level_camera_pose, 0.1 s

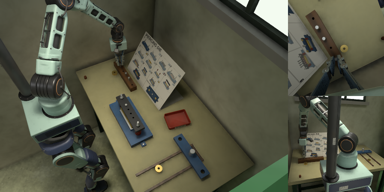R -138 1018 1031, 0 100 0, -97 0 -24, 12. Base. Camera 1099, 1 80 60, 100 -2 0
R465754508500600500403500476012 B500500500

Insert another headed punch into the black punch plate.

R466748508500600500403500476000
